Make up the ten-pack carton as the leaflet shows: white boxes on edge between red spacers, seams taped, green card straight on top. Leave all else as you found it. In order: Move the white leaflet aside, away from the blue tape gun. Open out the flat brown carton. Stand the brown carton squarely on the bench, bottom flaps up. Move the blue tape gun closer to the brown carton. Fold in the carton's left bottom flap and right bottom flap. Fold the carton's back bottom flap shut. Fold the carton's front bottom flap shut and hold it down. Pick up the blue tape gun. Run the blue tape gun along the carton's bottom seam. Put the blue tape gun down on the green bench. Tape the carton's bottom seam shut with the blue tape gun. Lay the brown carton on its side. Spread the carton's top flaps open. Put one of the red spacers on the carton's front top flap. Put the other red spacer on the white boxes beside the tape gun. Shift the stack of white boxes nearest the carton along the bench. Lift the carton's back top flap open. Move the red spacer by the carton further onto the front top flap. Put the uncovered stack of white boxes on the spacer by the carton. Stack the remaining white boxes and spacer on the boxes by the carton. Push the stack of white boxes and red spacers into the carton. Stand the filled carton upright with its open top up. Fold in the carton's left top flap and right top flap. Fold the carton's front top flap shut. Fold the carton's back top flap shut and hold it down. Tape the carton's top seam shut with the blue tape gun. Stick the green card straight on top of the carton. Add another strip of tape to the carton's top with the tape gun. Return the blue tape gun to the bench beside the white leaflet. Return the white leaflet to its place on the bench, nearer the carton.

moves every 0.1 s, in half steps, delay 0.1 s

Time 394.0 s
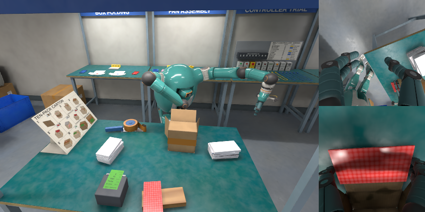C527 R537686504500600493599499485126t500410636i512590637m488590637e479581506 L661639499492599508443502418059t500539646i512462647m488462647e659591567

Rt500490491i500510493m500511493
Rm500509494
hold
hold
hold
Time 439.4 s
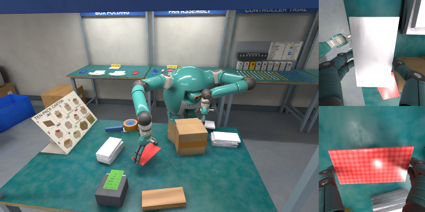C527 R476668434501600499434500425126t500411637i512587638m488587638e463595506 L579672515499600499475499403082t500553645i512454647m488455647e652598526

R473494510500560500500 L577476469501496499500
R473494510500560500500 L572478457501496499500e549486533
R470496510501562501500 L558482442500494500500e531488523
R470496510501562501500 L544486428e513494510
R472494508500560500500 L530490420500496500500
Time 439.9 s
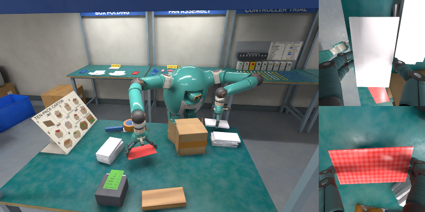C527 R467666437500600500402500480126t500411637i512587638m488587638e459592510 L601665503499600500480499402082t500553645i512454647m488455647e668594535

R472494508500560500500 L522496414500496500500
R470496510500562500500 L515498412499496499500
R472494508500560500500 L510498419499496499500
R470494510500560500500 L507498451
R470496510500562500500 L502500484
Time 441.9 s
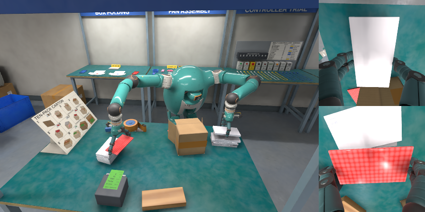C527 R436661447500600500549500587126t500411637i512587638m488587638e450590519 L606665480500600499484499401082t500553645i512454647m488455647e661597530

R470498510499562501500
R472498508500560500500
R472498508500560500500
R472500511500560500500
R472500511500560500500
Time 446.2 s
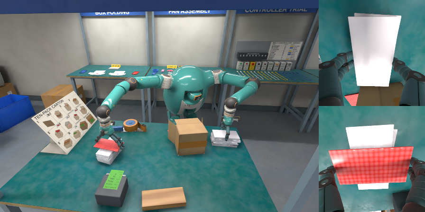C527 R418669453500600499596500472126t500411637i512587638m488587638e447595521 L606672480500600499484499401081t500553645i512454647m488455647e661601530

R500512500
R500500500
hold
hold
R500500500
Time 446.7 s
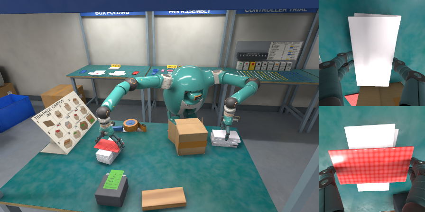C527 R418670453500600499596500472126t500411637i512587638m488587638e447595521 L606672480500600499483499401082t500553645i512454647m488455647e661601530

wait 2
Rt500507504i500492504 Lt500486500i500510500m500511499
Rt500503502i500497502m500498501 Lt500494500i500504500m500504500
Rt500499500i500501500m500501500 Lt500501500i500499500m500499500
Rt500498498i500502498m500502498 L500498500t500502500i500498500m500498500
Rt500497498i500503498m500504498 Lt500503500i500497500m500497500
Rt500496496i500504497m500505497 Lt500503500i500496500m500496500
Rt500491492i500510494m500511494 Lt500510500i500490500m500489500
Rm500508495 Lt500511500i500484500m500483500
Ri500507496 Lt500509500i500487500
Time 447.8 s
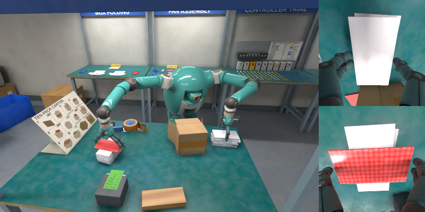C527 R418670453500600499596500472126t500402629i512597632m488598632e447595521 L606672480500600499483499401104t500563645i512442647m488442647e661601530

Rm500502498 Lt500505500
hold
Lt500499500
hold
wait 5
R500498500 L500496500
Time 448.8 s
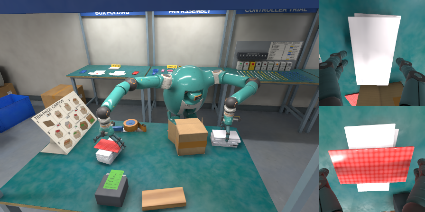C527 R418670453500600499596500472126t500400627i512600630m488598631e447595521 L606672480500600499484499401115t500566645i512435647m488434647e661601530

R500482500 L500474500
R500458500 L500444500
R500440500 L500422500
R501430501 L500412500
R501420501 L499408501
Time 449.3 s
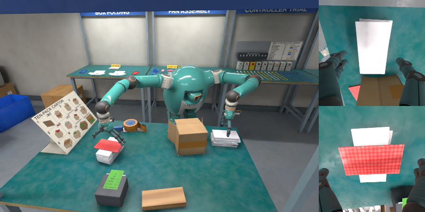C527 R418660453500600499596500473126t500400627i512600630m488598631e446592522 L606658480500600499484499401115t500566645i512435647m488434647e661596531

R500412500 L500406500
R500438500 L500404500
R500476500 L500408500
L500438500
hold
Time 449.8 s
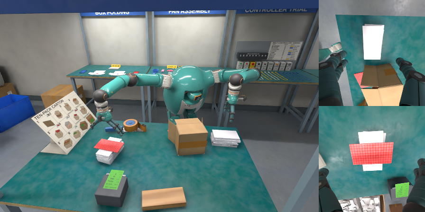C527 R418645453500600499596500472126t500400627i512600630m488598631e447588523 L606633480500600499484499401115t500566645i512435647m488434647e659584532

L500498500
hold
hold
B499500496
B498501487
B497503476
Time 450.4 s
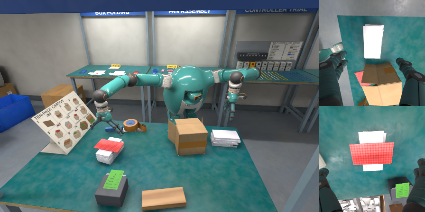C527 R417645454500600499596500472126t500400627i512600630m488598631e447588523 L606632479500600499483499401115t500566645i512435647m488434647e658583532

B496504466
B495504456
B494505447
B493506440
B492507435
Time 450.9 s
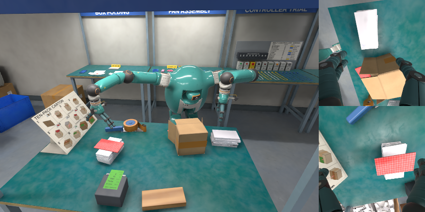C527 R398645478499600499591500459126t500400627i512600630m488598631e438588543 L588632477500600500469500405115t500566645i512435647m488434647e648583522

B491507429
L500500500 B491507426
B491508423
B491508423
B490508423
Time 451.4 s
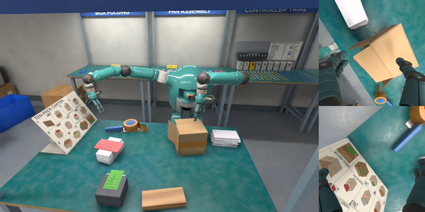C527 R372645533499600499576500435126t500400627i512600630m488598631e428588584 L554632479500600500445500417115t500566645i512435647m488434647e624583506

B491508426
B491507429
B492506435
B493506442
B494505449
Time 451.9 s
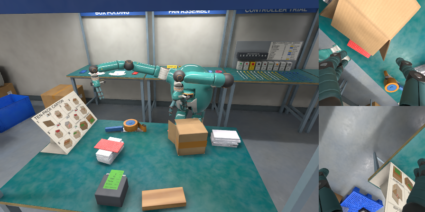C527 R362645593499600499555500417126t500400627i512600630m488598631e429588627 L522632491500600500424500435115t500566645i512435647m488434647e596583498

B495504458
B496503468
B497502478
B499501489
hold
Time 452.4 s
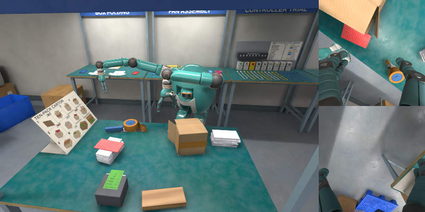C527 R363645626499600499542500409126t500400627i512600630m488598631e435588649 L507632501500600500415499447115t500566645i512435647m488434647e581583496

hold
hold
hold
hold
hold
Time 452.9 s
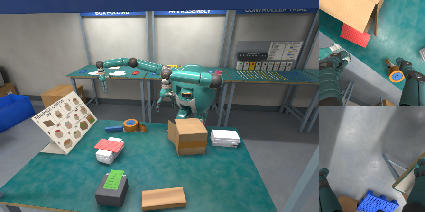C527 R363645627499600499542500409126t500400627i512600630m488598631e435588649 L506632501499600500415499448115t500566645i512435647m488434647e581583496

hold
R537504472494518483500t500508508i500492505m500491506 L531504463503510500500t500492500i500508500m500508500
R577510444486534466500t500512510i500488507m500487508 L561508428506522500500t500488500i500511500m500511500
R591510433485538462500t500514510i500488507m500488508 L573510414507524501500t500489500i500511500m500511500
R591510435486538460500t500516510i500490506m500491506 L574510416504524501500t500493500i500511500m500511500
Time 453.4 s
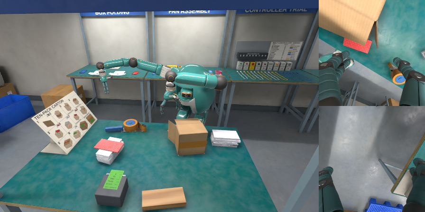C527 R374646618514599492526488404126t500408635i512592635m488590637e435588650 L515633491499600502410500457098t500558646i512443647m488443647e587584494

R589512437488538462500t500513508i500487508m500488508 L571510418504526501500t500496500i500511500m500511500
R591512438486538463500t500510506i500489507m500488507 L570510417506526500500t500496500i500511500m500511500
R592512434485536465500t500509504i500490507m500487506 L571510416506524500500t500494500i500511500m500511500
R592512434486534466500t500507502i500490504m500487503 L570510420506524500500t500492500i500505500m500504500
R592512434487532467500t500506501i500489502m500489501 L563512427504522501500t500491500i500505500m500505500e528504497
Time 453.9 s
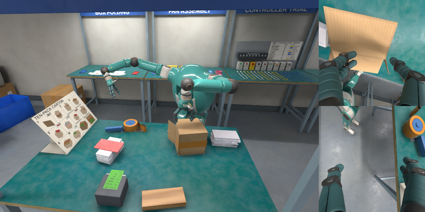C527 R400649600540587471485475404126t500426645i512577645m488573646e437589659 L535636468500600508402501479075t500550646i512458647m488458647e603589490

R592512434487532467500t500504500i500488501m500488500 L553518437503518500500t500491500i500503500m500504500
R594512436487530470500t500504500i500488500m500489500 L530526465503512500500t500502500i500502500m500502500
R592514437489528472500t500509500i500488500m500489500 L507534490t500497499i500507499m500507499
R592514434489528472500t500510500i500489500m500489500 L499524499t500499500i500501500m500501500
R592512434489526474500t500509500i500489500m500489500 Lt500492499i500504499m500504499
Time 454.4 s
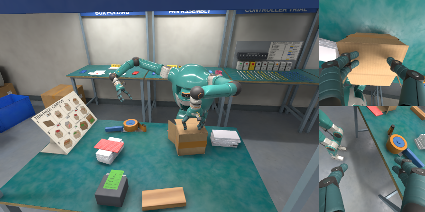C527 R426652581552569450452475416104t500436646i512558647m488555647e440590667 L545643457500599511400501491062t500543645i512464646m488463647e608592489

R592512437490526476500t500508500i500488500m500489500 Lt500497500i500498500m500498500
R594512436492524477500t500508500i500488500m500489500
R592512434490522479500t500508500i500488500m500489500
R594514433492520480500t500509500i500488500m500488500e490498473
R594514433493520482500t500509500i500488500m500488500e486498460
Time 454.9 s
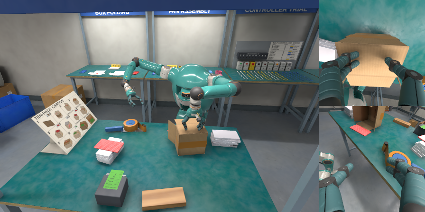C527 R452655563552553433430482431074t500448646i512541647m488539647e440591668 L545643457500599510400501491059t500539645i512463646m488463646e608593489

R592510431492518483500t500510500i500488500m500488500
R591512435493518484500t500510500i500488500m500487500
R588512438494516486500t500510500i500488500m500489500
R578512448494512489500t500512500i500495500m500494500
R567510457497508491500t500512500i500494500m500496500
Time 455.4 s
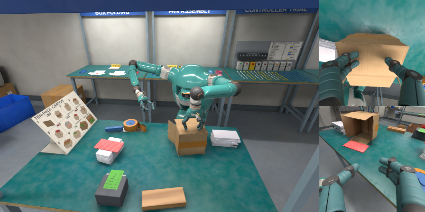C527 R478658545548541422418490444043t500463646i512524647m488522647e435594654 L545643457500599510400501491059t500539645i512463646m488462646e608593489

R557508461497508494500t500513500
R553506462496508493500t500502499i500498499m500498499
R562508458497506491500t500504499i500495499m500496499
R578506445496508493500i500499500m500499500
R588506435496510493500t500506499i500497499m500498499
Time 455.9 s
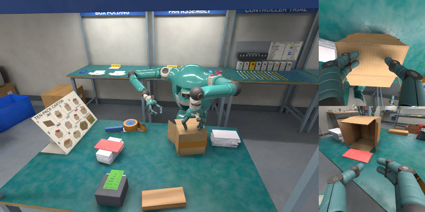C527 R495660533545536418414495450027t500474645i512519646m488518646e432617645 L544643457500599510400501491059t500539645i512463646m488462646e608593489

R588508433496510493500t500508498i500496499m500496499
R591508433497506494500t500499500i500501500m500501500
R594510433497506494500t500501500i500499500m500499500
R592510434t500500501i500503501m500503501
R595510434499502499500e574562407
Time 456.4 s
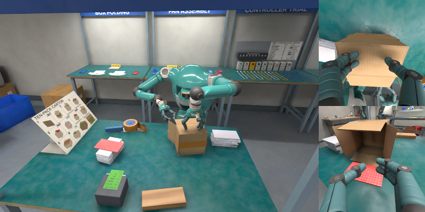C527 R520662515541531414410499456021t500479645i512517646m488516646e444652622 L544643457501599510400501491059t500539645i512463646m488462646e608593489

R571506452t500501501e556534431
R531504480e526514472
Rm500501500e506502494
hold
hold
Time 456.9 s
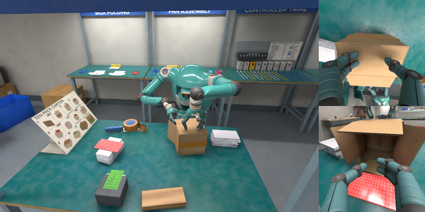C527 R532664506541530414410499457022t500480646i512519646m488519647e455661608 L544643457500599510400501491059t500539645i512463646m488462646e608593489

L500504500
L500510500
L500512500
L500516500
L500518500500500500500
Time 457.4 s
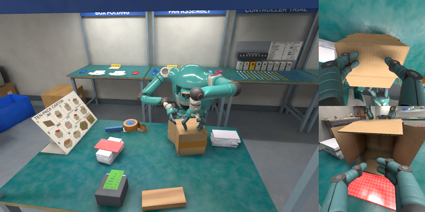C527 R532664507541530414410499457022t500480646i512519646m488519647e455661608 L544644457500600510400501491059t500539645i512462646m488462646e608593489

L500520500i500500501
L501522499t500500501
Li500500502
R500500497 Lt500501501
hold
Li500500502
R502494476494500497500
R507482442483500491500 L501524499i500500502
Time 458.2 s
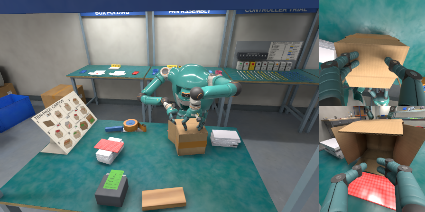C527 R532664507541530414410499457022t500480646i512519646m488519647e455661608 L544644457500600509400501490059t500538645i512462646m488462646e609593489

R510472425479500490500
R509464429482502490500
R506446446484502493500e520494463 Li500500502
R504430465489500494500e504478465 Lt500501501
R502420473493500496500e497466463
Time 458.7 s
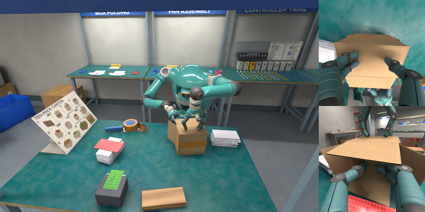C527 R534654491542513410410499457022t500480646i512519646m488519647e463663599 L544643457500600509400501490059t500539645i512462646m488462646e609593489

R502420470496500499500e495454458
R504424459500500500500e496440448 Li500499502
R505434445506500503500e499426439
R506458432510500504500i500503501e509424438
R506482421511500506500i500504502e520430441
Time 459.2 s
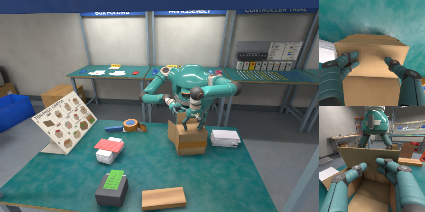C527 R535632479543512410410500457020t500480646i512517646m488518646e463644583 L545643457500600508400501490059t500539646i512463647m488462646e609593489

R506496438i500502501e520452458 Li500499502
R503502469m500506502
R496508516m500506503
R490510561i500499500m500507503 Lt500501500
R488512585m500506502 Li500498502
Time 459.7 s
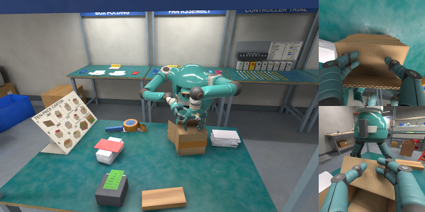C527 R537630472543516411410499457021t500480646i512520647m488517646e464639579 L545643457500600509400501490059t500539646i512463647m488462646e609593489

R490512592503500500500e463532556
R491514582508500503500m500501500e466512545
R493520566516502507500m500498499e469492531
R493526549524502510500e474472511 L501524499
R493532538531502514500e477456497 Lt500502500
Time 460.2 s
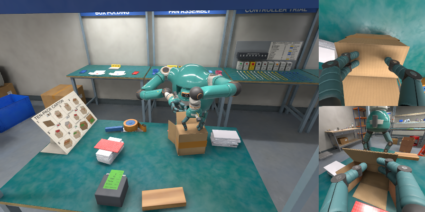C527 R534633495541522412409499458023t500480646i512519647m488522647e455645591 L544643457501600508400502490059t500539646i512463647m488462646e608593489

R493536532535502516500e485450487
R493534530535504516500m500499500e492450483
R496526521525502511500
R499510507511500506500 Li500497501
R499504499
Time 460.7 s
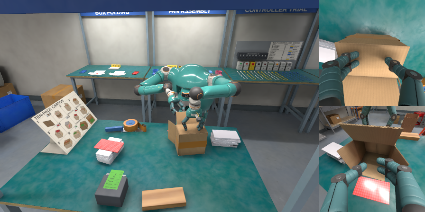C527 R532642504534551421408499460022t500480646i512519647m488520647e451634589 L544643457501600509400502491059t500539645i512463647m488462646e608593489

hold
hold
hold
hold
R500502494 Li500497502
hold
